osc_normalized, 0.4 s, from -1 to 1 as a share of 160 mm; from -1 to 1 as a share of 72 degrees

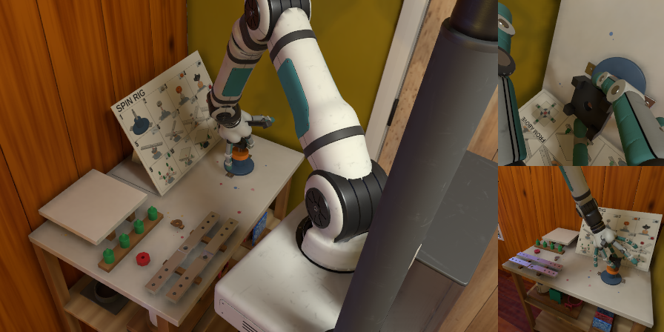R 561 -368 112, 12 -57 -81, 45 76 -47, 150, tips 0 -105 140, 29 -5 154, 61 83 140, -25 33 149, -97 -31 140. Base. Camera -114 534 952, 44 -62 -65, -78 -62 7

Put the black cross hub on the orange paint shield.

[-0.016, 0.006, -0.010, -0.059, -0.003, -0.007, -0.70, 0.000, 0.000, 0.000, 0.000, 0.000, 0.000, 0.000, 0.000, 0.000, 0.000, 0.000, 0.000, 0.000, 0.000, 0.000, 0.000, 0.000, 0.000]
